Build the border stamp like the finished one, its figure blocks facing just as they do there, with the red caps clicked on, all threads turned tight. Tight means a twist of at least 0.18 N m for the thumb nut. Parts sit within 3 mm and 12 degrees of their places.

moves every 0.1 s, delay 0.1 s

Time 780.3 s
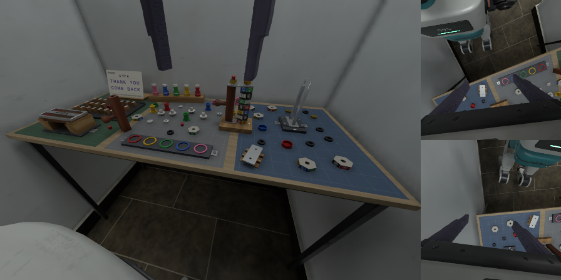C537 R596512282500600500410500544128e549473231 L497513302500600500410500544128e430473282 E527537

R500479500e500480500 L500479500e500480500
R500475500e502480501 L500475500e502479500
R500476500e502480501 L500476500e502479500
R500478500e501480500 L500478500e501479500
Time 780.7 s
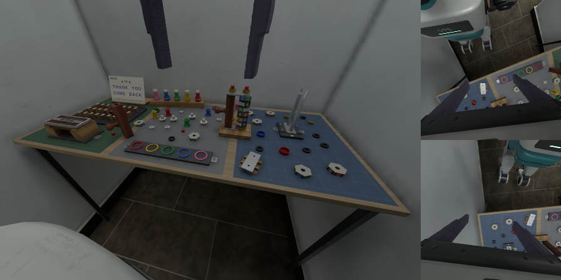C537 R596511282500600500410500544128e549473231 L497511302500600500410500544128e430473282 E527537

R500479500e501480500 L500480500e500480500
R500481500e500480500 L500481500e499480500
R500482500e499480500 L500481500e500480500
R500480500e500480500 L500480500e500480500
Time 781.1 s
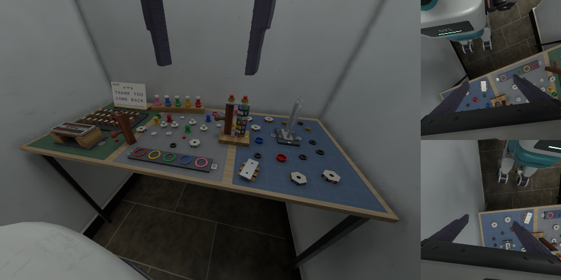C537 R596511282500600500410500545128e550473231 L497511302500600500410500544128e431473282 E527537

R500480500e500480500 L500480500e500480500
R500480500e500480500 L500480500e500480500
R500480500e500480500 L500481500e500480500
R500481500e499480500 L500481500e499480500
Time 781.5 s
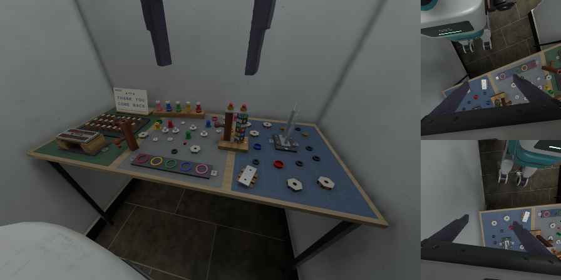C537 R596511282500600500410500544128e549473231 L497511302500600500410500544128e431473282 E527537

R500481500e500480500 L500480500e500480500
R500481500e500480500 L500481500e500480500
R500480500e500480500 L500480500e500480500
R500479500e500480500 L500479500e500480500
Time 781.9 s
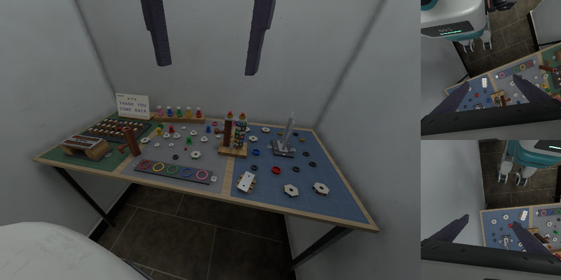C537 R596511282500600500410500544128e549473231 L497511302500600500410500544128e431473282 E527537

R500479500e500480500 L500480500e500480500
R500480500e500480500 L500481500e500480500
R500482500e499480500 L500481500e499480500
R500481500e499480500 L500481500e499480500
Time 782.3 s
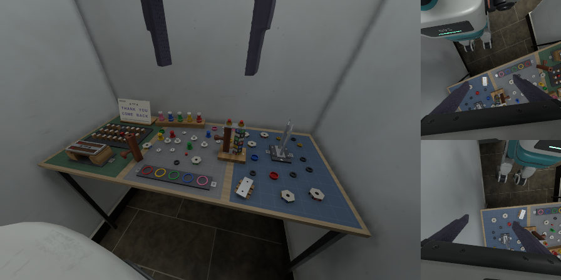C537 R596511282500600500410500544128e549473231 L497511302500600500410500544128e431473282 E527537

R500479501e500480500 L500480500e500480500
R500479500e501480500 L500479500e500480500
R500481500e500480500 L500480500e500480500
R500483500e498480500 L500483500e499480501
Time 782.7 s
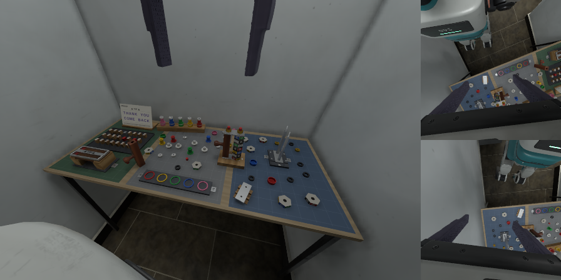C537 R596511282500600500410500544128e550473231 L497511302500600500410500544128e431473282 E527537

R500486500e496479499 L500486500e497481501
R499490500e497485499 L500490500e498486501
R500495500e499493500 L500495500e499494500
R500498500
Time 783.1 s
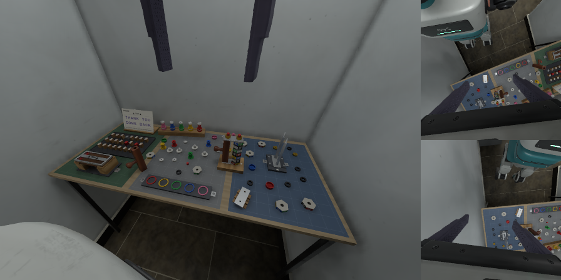C537 R596513282500600500410500544128e548473231 L497513302500600500410500544128e430473282 E527537

hold
R500499500
hold
L500499500
L498502502499495500500
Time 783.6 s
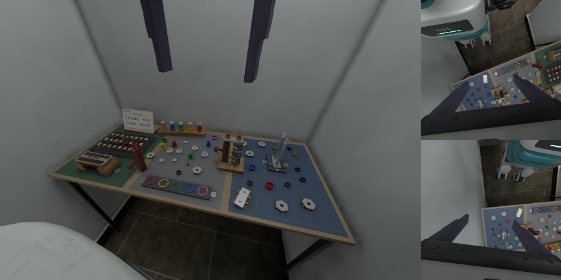C537 R596513282500600500410500544128e548473231 L497513302500600500410500544128e430473282 E527537

L495507505498486501500e496506509
L493512508498479501500
L492514510498476501500e492508510
L491514510497474501500e491508510
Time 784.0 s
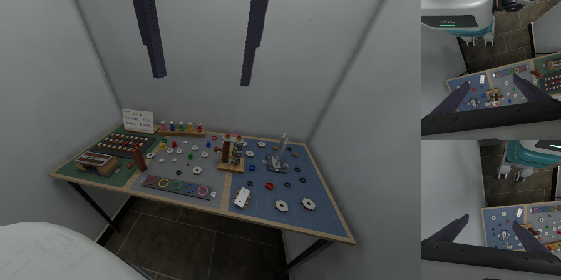C537 R596513282500600500410500544128e548473231 L495516304499600498404500527128e428475285 E527537

L491515510496472500500e489510511
L491517512496469499500e486512511
L490519513496466499500e483516513
L489521514496462499500e480517513
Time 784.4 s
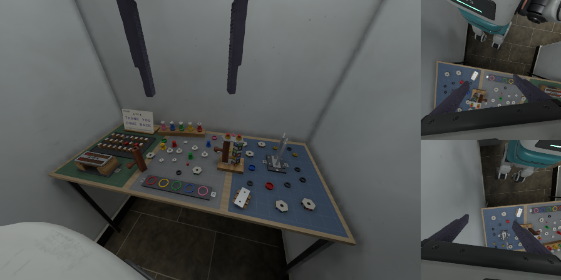C537 R596513282500600500410500544128e548473231 L491523309502600493401500483128e423479290 E527537

L489523516496459498500e476520512
L488524518496457497500e472524511
L487525519496455496500e470528510
L487525519497454495500e469530507
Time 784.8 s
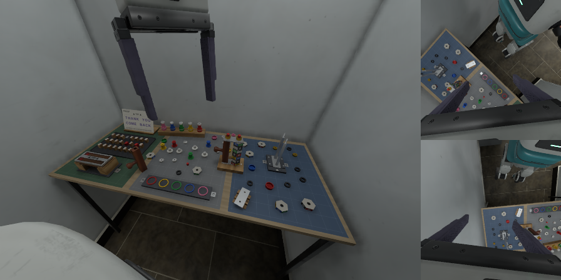C537 R596513282500600500410500544128e548473231 L486533316510599490430500429128e413489295 E527537

L488525520498454495500e469530503
L488524520499455494500e471531501
L488524521500456495500e474530500
L487523520500458495500e478527498
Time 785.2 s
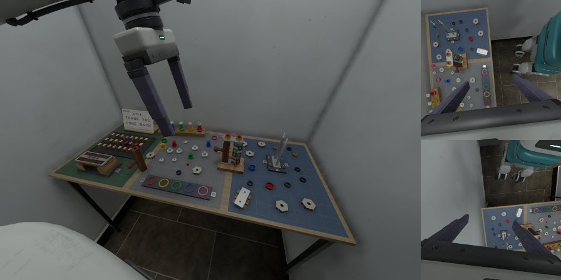C537 R596513282500600500410500544128e549473231 L481544325524597498492500400128e399502297 E527537

L488521519501461495500e481524497
L489519518502464496500e486521498
L489518516502467497500
L489516515502470497500
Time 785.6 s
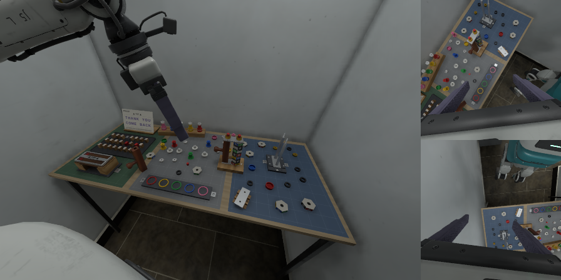C537 R596513282500600500410500544128e549473231 L475554333527595516551500414128e391513296 E527537

L490514513502473498500
L491513512503476498500
L491513511503477498500
L493509508501483499500
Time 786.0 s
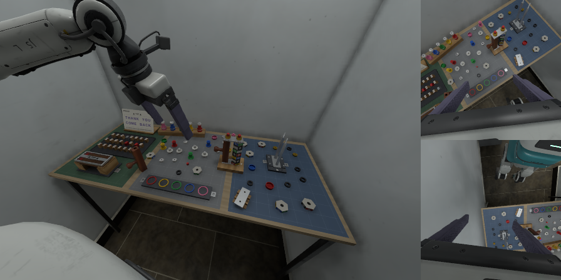C537 R596513282500600500410500544128e549473231 L471561339521593529582500442128e388517295 E527537

L497504504500493500500
hold
hold
L500500499500500500500
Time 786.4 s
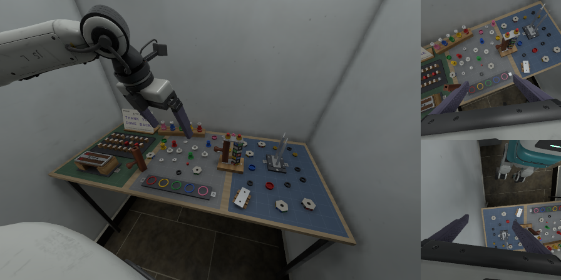C537 R596513282500600500410500544128e549473231 L469563341517593533590500455128e388517295 E527537

hold
L500499500
hold
hold
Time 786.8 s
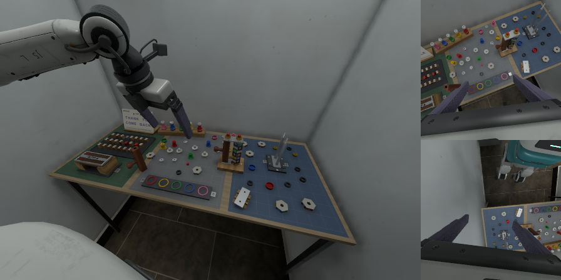C537 R596513282500600500410500544128e549473231 L469563341517593533590500456128e388517295 E527537

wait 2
B500500502
B500500508
B500500517
B500500526
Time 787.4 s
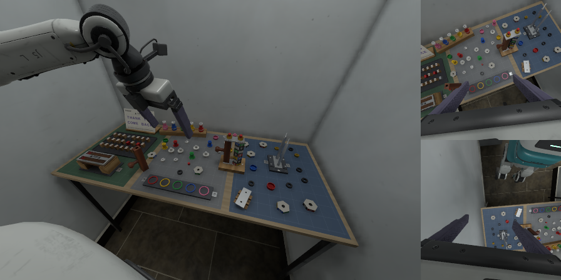C537 R596513282500600500410500544128e549473231 L469563341517593533590500456128e389517296 E527537

R499500501 L499500500 B500500534
B500500542
L499500500 B500500550
B500500556
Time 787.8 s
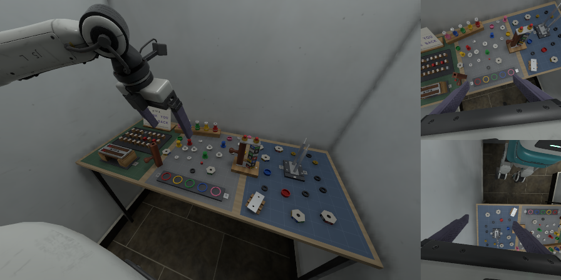C537 R596513282500600500410500544128e549473230 L469563341517593533590500456128e390517297 E527537

L499500500 B500500562
B500500568
R499500501 B500500572
L499500500 B500500575
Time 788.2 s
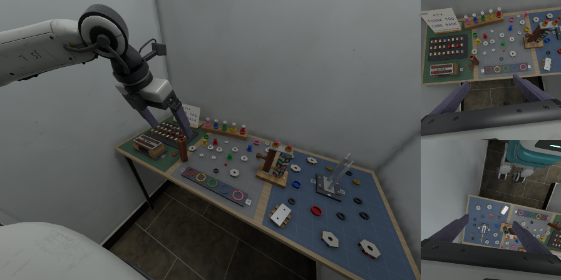C537 R596513282500600500410500544128e549473230 L468563341517593533590500455128e390518298 E527537

B500500578
B500500579
B500500579
B500500579
